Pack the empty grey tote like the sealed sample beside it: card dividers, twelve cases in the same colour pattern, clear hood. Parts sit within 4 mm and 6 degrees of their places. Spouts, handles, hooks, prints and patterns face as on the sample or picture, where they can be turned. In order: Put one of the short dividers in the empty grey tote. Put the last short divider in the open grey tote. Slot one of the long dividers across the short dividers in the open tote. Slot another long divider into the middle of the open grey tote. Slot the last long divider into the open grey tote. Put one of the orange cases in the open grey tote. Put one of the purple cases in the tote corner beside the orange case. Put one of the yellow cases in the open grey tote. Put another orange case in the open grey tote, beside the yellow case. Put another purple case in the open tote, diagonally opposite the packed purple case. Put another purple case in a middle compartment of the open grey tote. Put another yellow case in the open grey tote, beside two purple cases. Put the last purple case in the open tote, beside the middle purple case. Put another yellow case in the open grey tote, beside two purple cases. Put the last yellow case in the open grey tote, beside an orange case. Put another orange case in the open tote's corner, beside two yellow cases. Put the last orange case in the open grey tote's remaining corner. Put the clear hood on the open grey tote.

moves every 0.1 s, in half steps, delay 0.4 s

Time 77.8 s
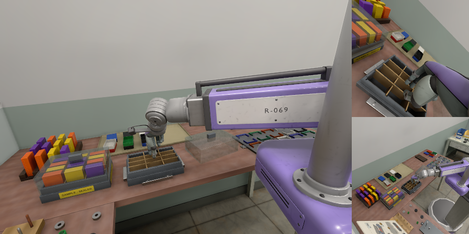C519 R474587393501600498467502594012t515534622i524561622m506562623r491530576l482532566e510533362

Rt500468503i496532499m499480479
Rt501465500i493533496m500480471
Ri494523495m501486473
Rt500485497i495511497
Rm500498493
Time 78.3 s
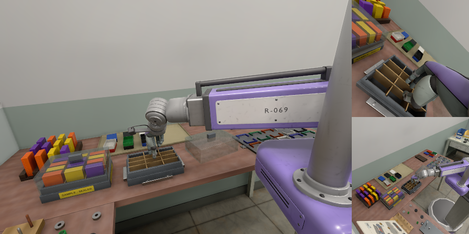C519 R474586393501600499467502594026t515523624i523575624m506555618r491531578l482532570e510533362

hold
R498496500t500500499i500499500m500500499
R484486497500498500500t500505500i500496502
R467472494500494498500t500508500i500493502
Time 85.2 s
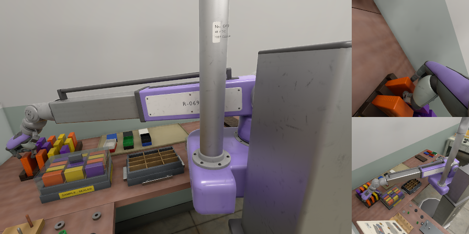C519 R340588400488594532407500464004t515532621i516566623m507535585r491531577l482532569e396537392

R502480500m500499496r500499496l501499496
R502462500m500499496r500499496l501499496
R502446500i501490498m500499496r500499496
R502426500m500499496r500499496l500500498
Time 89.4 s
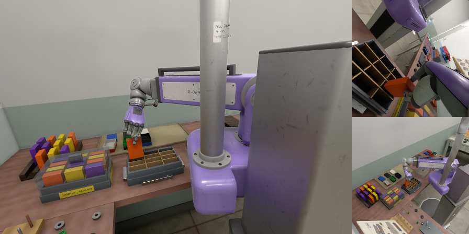C519 R455575400467594489528499404001t515533621i516566623m507533570r492529564l483531557e481526416

R502536500
R502530498
R502524498t501508498i501492499l501500500
R502516500t500503499i500497499l501500500
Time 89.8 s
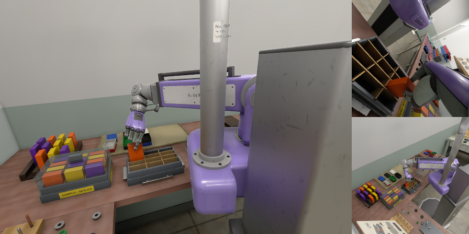C519 R455582400467594489528499404001t515533621i516566623m507533570r492529564l483531557e481532416

R502510500t500499500i500501500r499500500l499500500
R502504502r500500501l499500500
R502500502i500501500r501500500
Rt500499500i500501500r501500500l501500500
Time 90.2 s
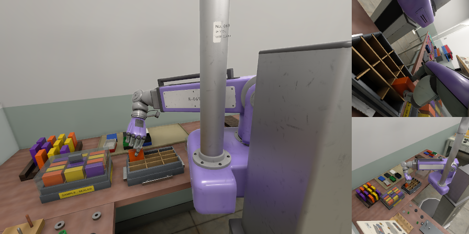C519 R455588399467594489528499404001t515533622i516566623m507533570r492529564l483531557e481536416

Rt500497500i500503500
Rt500496500i500505500r499500500
Rt500496500i500503500m500500503r499500502l500500502
Rt500496500m500502506r499500503l500499505
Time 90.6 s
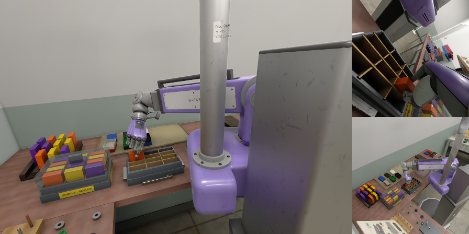C519 R455589400467594489528499404004t515531622i515567623m507533570r493529565l482531557e481537416

Rt500497500m500502508r499502509l500501507
Rm500500508l500500507
R502486500t500498500m500502509r500501506l500502508
R502464500r500501504l500501506
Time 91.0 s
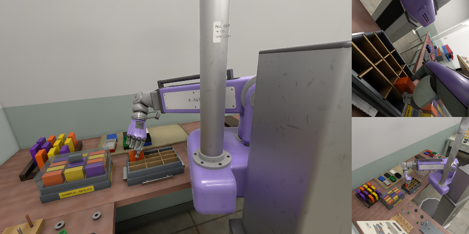C519 R455589400467594489528499404010t515527622i516571623m507533572r492529566l482531558e481537416

R491444502500506502500t501500500i499499500m499502505r500501503l500502505
R473434505500516502500
R443444510499528504500m500501502r500500501
R414464516499534504500l500500501
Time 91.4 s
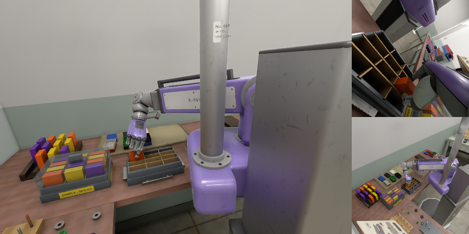C519 R455586400467594489528499404014t515524622i516571623m507535583r492531576l482531568e481535416

R395486519499538506500
R388494522499540506500
R388498520501542506500
R394498521501542506500
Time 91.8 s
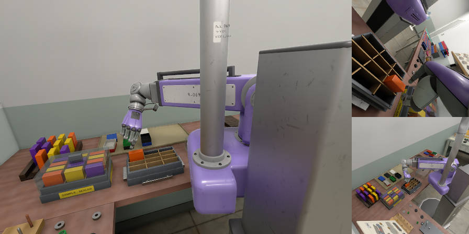C519 R448576401465593493516499401014t515525622i515570623m506536586r492532578l482533570e477527417

R395500519501542506500
R397500517501542506500
R397500517503542507500
R399500518503542507500
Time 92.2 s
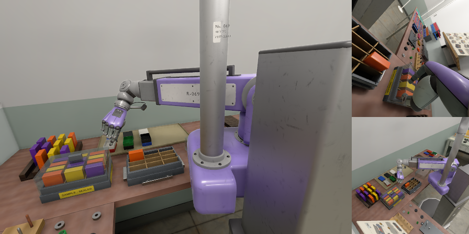C519 R427575406463593503491499400014t515525622i515570623m507537586r492531578l482532570e465527419

R401500520505542507500
R399500518505542507500
R399500518505542507500
R397500517503542507500
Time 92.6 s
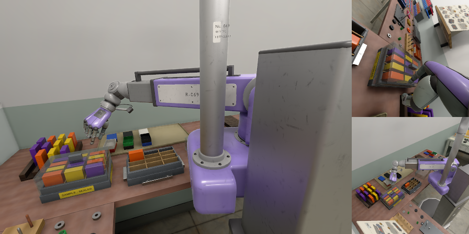C519 R407575409462592514464499407014t515525622i515570623m507537586r492531578l482532570e453527417

R395500519503542507500
R393500519505542505500
R391500518505540505500
R386500519505540505500
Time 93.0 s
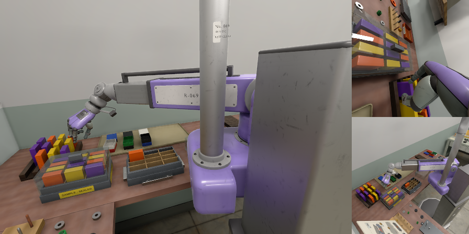C519 R387575413465590526440500420014t515525622i515570623m507537586r492531578l482532570e440527414

R388502520505538505500
R390504520506536503500
R405512517506532503500
R426522513506526503500
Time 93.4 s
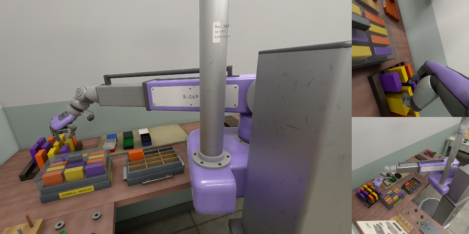C519 R367576417472589536421500438014t515525622i515570623m507537586r492531578l482532570e422528410

R454524508504518503500
R479516504
hold
hold
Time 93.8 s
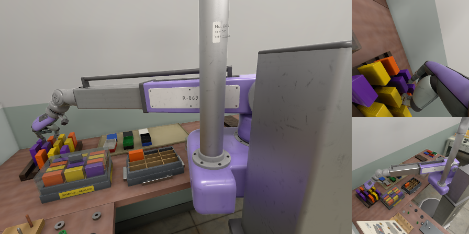C519 R346578422481587545409501460014t515525622i515570623m507537586r492531578l482532570e404530406

hold
R502510500
R502522500
R502532500500502502500
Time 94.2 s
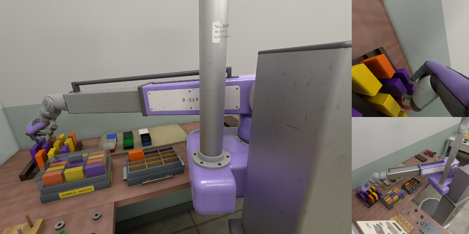C519 R343580422482587546407500463014t515525622i515570623m507537586r492531578l482532570e401532405

R502534500t499501500i500497500
R502526500t500504500i501494499
R502518500i501494499
Rt500504500
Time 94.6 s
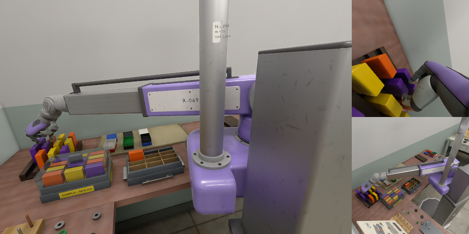C519 R343583422482587546407500463014t515525622i515570623m507537586r492531578l482532570e401536405

Rt500504500i500501500
Rt500499500i500506501
Rt500503499i500501500m500499499r500500499
Rt501508497i501493499m500498496r500499496l501499497
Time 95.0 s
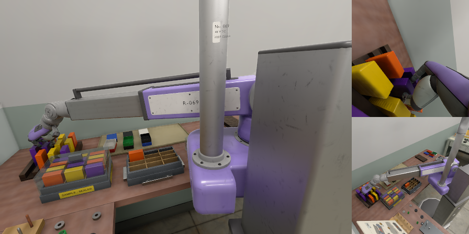C519 R343588422482587546407500464007t515528622i516564622m507537587r492531578l482532570e401540405

Rt501512497i501489498m500498496l502499496
Rm500498496r500499496
R502492500m500498496r500499496l502500496
R502480500i501490498m500498496r500499496l501499496
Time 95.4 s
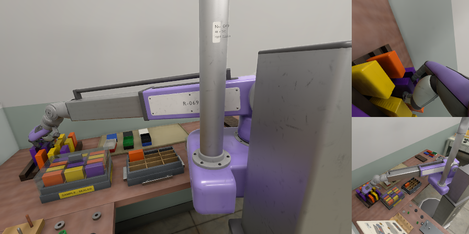C519 R343588422482587546407500464006t515530621i516567623m507536586r492531578l482532570e401540405

R502460500m500499496r500499496l501499496
R502442500m500499496r500499496l501499496
R502422500t501510497m500499496r500499496
R502404500m500499496r500499496l500500497
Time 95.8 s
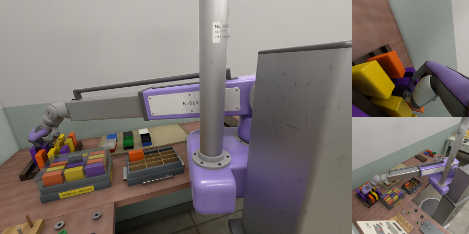C519 R343587422482587546407500464002t515533621i515565622m507534581r492530573l483531565e402539405

R517398497500492500500m500499496r500499496
R546404494500480500500
R579430490500468500500m500500497r500500496l500501499
R606460489500462500500
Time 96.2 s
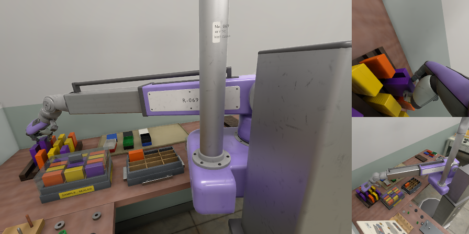C519 R343576422482587546407499464001t515532621i515565622m507532576r492529569l484530560e402527405

R618486488500458500500
R621496486500458498500m500500498r500501498
R619498486500456498500
R616500487498456498500
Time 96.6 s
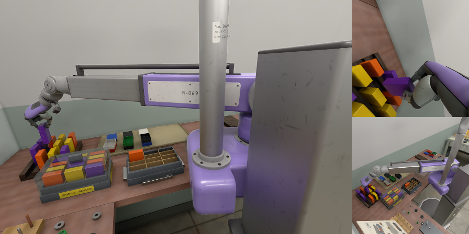C519 R352560421475587544413500451001t515533621i515565622m507532572r492528566l483530557e415515408

R612500486498456500500
R612500488498456500500
R610500488500458498500
R610500490500458498500
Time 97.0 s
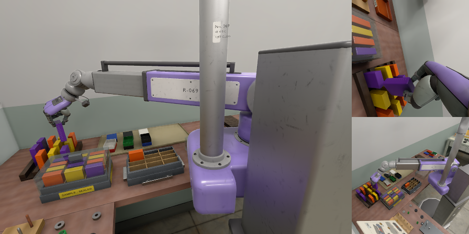C519 R374559418464586536430500429001t515533621i515565622m507532570r492529564l483531557e435515413

R608500488498456498500
R610500490498456498500
R610502488498456498500
R612502488500456498500
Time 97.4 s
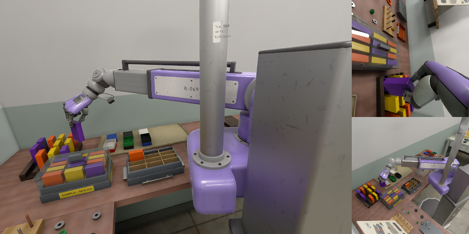C519 R395559415455586524452500412001t515533621i515565622m507532570r492529564l483531557e452515417

R612502488500456498500
R614502489500456498500
R616502487498456498500
R623504486498456498500
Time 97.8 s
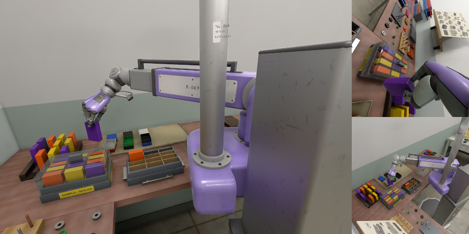C519 R417559412450586509483500401001t515533621i515565622m507532570r492529564l483531557e465515421

R614516487498460498500
R600540488500464498500
R571558493501474496500
R538568495501484496500
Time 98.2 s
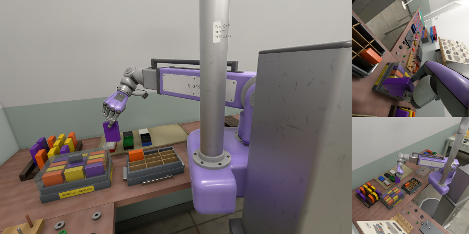C519 R436559409449586496508500400001t515533621i515565622m507532570r492529564l483531557e478515423

R514556499
R504532501
hold
R502500500
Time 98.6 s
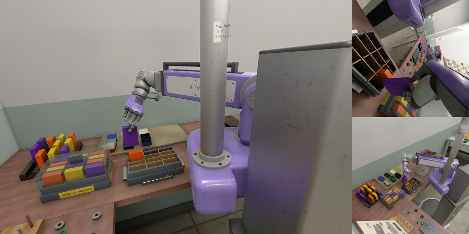C519 R453567407451586486528500404001t515533621i515565622m507532570r492529564l483531557e486523423

Rt500510497l501500500
R502500500498500500500
R500508508490500498500
R499516514484500497500
